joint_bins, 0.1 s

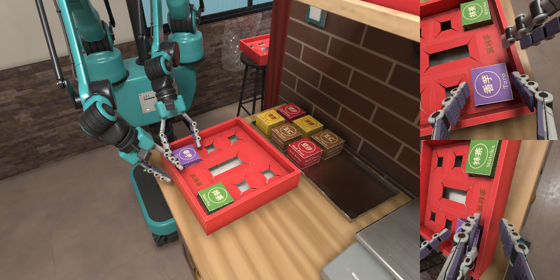R joints 8 43 143 33 86 -10, 606 -122 84, 15 53 -83, 4 -85 -53, 37. L joints -33 34 157 -20 63 39, 532 -52 80, 55 1 -84, 2 -100 0, 81. Torso joints 255. Camera 1160 -236 673, -69 30 -66, 44 89 -5

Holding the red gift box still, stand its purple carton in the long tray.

128 129 129 128 128 128 81 128 130 130 128 128 128 178 128
